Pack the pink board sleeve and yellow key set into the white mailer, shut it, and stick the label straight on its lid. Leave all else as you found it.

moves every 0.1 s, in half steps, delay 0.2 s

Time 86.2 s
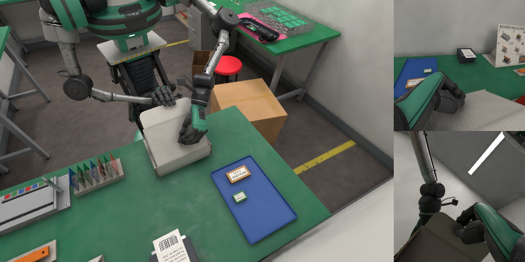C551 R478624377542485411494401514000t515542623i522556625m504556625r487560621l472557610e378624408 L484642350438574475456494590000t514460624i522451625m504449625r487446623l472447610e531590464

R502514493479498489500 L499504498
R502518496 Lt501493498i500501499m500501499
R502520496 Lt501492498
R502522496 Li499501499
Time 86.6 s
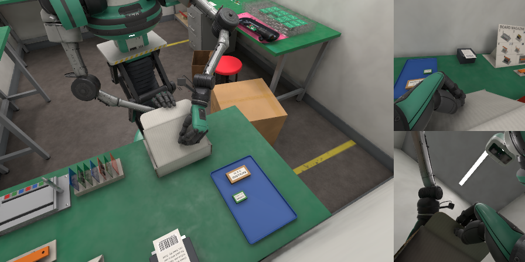C551 R478626377541466415486406531000t516542623i522556625m504556626r487560621l472557610e387624406 L484642350438574475456494590000t514460624i522451625m504449625r487446622l472447610e531590464

R502524496503500500500 Ll500501499
R503526495506500501500t503521489i498484493m501491495 Lt502492498
R505526493511498504500 Li500502499
R505526491516498508500t502516493i498488495m500493497
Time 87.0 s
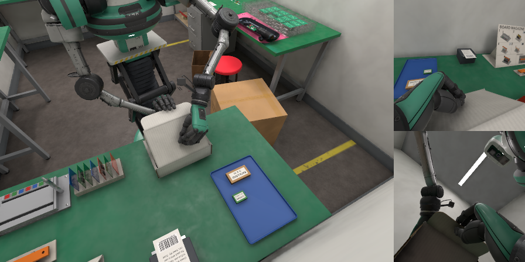C551 R477630377540466415486406531000t515544623i522556625m504556625r487559620l472555609e390624408 L484642350438574475457494590000t513459624i521451625m504449625r487445623l472447609e531590464

R507526489521498511500t500506498i499496499m500498499l500501500 L497506502i499502499
R507524489526498513500t500499500i500501500m500501500r500502500l500504501 L495508504t502493498i499502499l500500501
R504524492530498515500t500499500i501502501m500502501r500503500l500504501 L495508507
R502522493534500517500t500502499i500501500m500501501r500502500l500502500 L493510508t502492498
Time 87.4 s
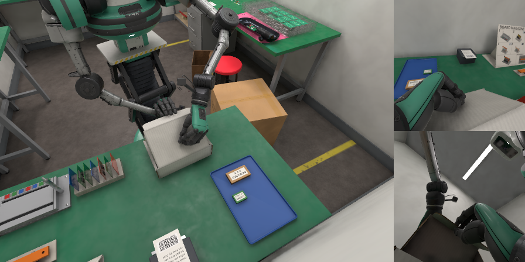C551 R478636376542479412491402519000t515542624i522556625m504556625r487558620l472553609e389625410 L484642350438574475457495590000t513458624i521451625m504449625r487445623l472447609e531590464

R503520495536502517500t500502499m500499500r500501500l500501500 L493512508l500501499
R502516496538502519500t500502498i500501499m500500499r500503500l500503500 L493512508
R500514497538500519500t500496499i500507499m500505499r500509501l499511500 Lt502494498
R500512497534498517500t500493499i499509499m500507499r500510501l500512500 L495510507i500502499
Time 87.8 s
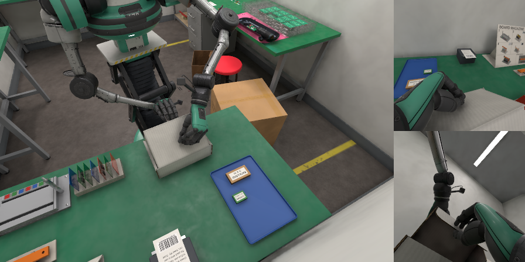C551 R478641376542504410501400496011t515535625i522560626m504561626r487560620l472556609e382626412 L484642350438574474457495590000t513458624i521451625m504449625r487443623l473446610e531590464

R502506499521500511500t500492499i499509499m500507499r500506501l500510500 Ll500501500
R500502497509500505500t500494500i499507499r500501501
Ri499505500r500498501 Lm500501500
Rt500500501
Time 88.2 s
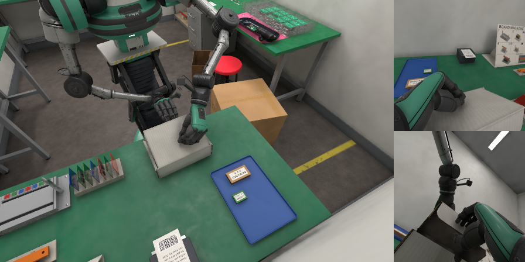C551 R478643376542525413511403477026t515528624i521568624m504569625r487570621l472568609e375626414 L484642351438574474457495590000t513459624i521451625m504449625r487443623l473446609e531591465

Ri500497501 L495510504l499501500
Ri500495501m500501502 Li500501500
Lt502496499i499500500r501505498
Ri500496500m500498501 Li500500499
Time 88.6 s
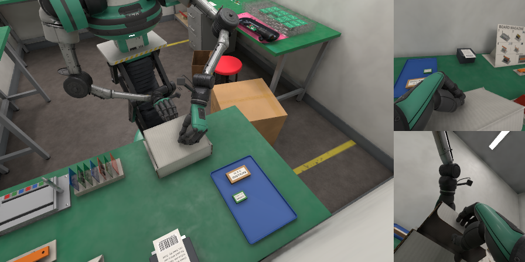C551 R478643376542525413511403477028t515527624i521571625m504569624r487568622l472569609e375626414 L484642351438574474457495590000t513459624i521451625m504449625r487443623l473446609e531591465

Rm500497500 Lt502495499
Rm500497500 Lt502496499
Lt502496499r500504498
Ri501499501m500498500 Lt502497499i500499500
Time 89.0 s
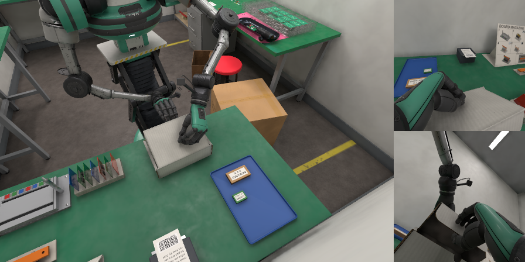C551 R478643377542525413511403477025t515527625i521566625m504568626r487568622l472569609e375626414 L484643351438574475457495590000t513459624i521451625m504449625r487443623l474446609e531591465

hold
Ri501500501
Ri500501500 Lt501496499
Rm500501500 Lr500503499
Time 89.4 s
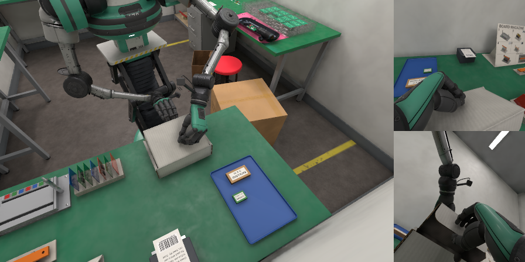C551 R478643376542525413511403477024t515527625i521565626m504566625r487568622l472569609e375626414 L484643351438574475457495590000t513459624i521451625m504449625r487443623l474446610e531591465

Ri500502500
hold
Lt501497499
Ri500502500 Li501499500
hold
Ri500503500
Li500498500
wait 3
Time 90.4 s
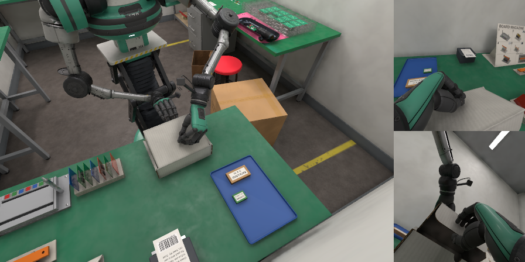C551 R478643376542525413511403477025t515527625i521568625m504567625r487568622l472569609e375626414 L484643351438574475457495590000t513459624i522451625m504449625r487443623l473446610e531591465

hold
Ri500500501
hold
hold
hold
Ri500499500
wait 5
Ri500499499
hold
hold
hold
hold
